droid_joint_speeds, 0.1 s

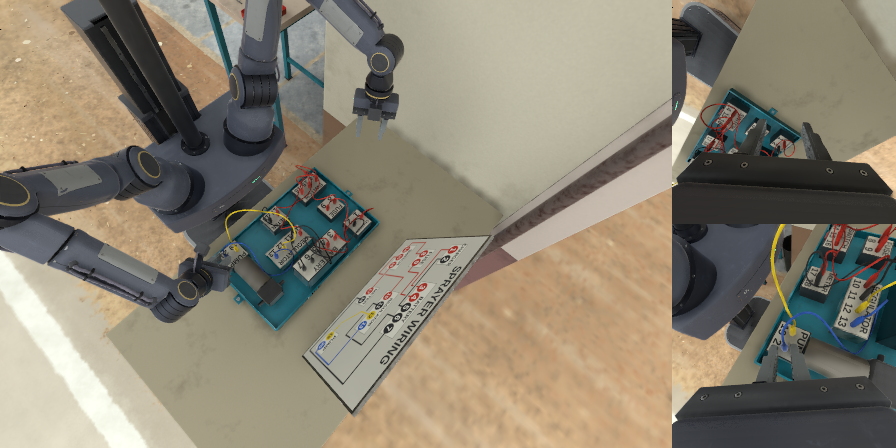R joints 29 27 19 112 2 64 -128, 338 -185 88, -32 54 -78, 86 51 0, 17. L joints -19 4 -37 105 -6 62 -71, 390 330 197, 12 -17 -98, 81 58 0, 50. Torso joints 470. Base. Camera 689 -186 946, -22 31 -93, 73 68 5

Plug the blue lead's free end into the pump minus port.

[0.03, -0.38, 0.06, -0.29, 0.14, 0.59, 0.09, 0.84, 0.00, 0.00, 0.00, 0.00, 0.00, 0.00, 0.00, 0.54, 0.000, 0.000, 0.000, 0.00]
